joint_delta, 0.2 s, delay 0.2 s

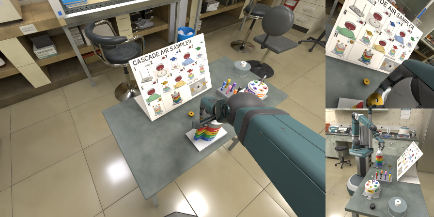R joints -71 1 114 28 0, 204 472 975, 0 0 -100, 32 95 0, 10, tips 14 30 124, 16 65 125, 7 44 70. Torso joints 477. Base. Head 70 52. Camera -34 244 1422, 21 58 -79, 94 -34 0

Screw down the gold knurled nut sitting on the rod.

R501500500500500507t497496500i503505500m500500499 B500500500
